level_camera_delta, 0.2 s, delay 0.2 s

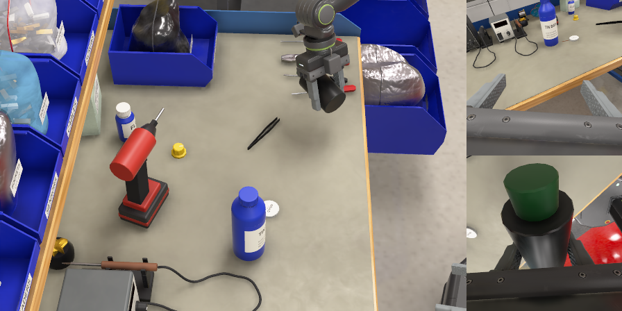R 190 1258 1205, 17 93 -33, 82 5 56, 58. L 371 1240 709, -88 31 36, 45 27 85, 110. Camera 1387, -1 77 64, 100 2 0

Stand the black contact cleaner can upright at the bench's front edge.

R507517503517487526490 L500500500500500500500
